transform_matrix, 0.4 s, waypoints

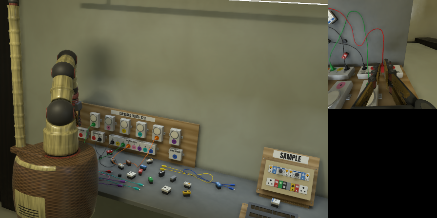R 701 386 208, 23 -1 -97, 1 100 -1, 11. Base. Camera -1093 -902 968, 91 32 -27, 35 -93 8
matrix: -0.973 0.012 0.232 0.701 0.009 1.000 -0.015 0.386 -0.232 -0.012 -0.973 0.208; gripper: 0.011
base: 0.000 0.000 0.000

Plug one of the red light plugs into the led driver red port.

matrix: -0.971 0.011 0.240 0.739 0.010 1.000 -0.006 0.436 -0.240 -0.003 -0.971 0.110; gripper: 0.000
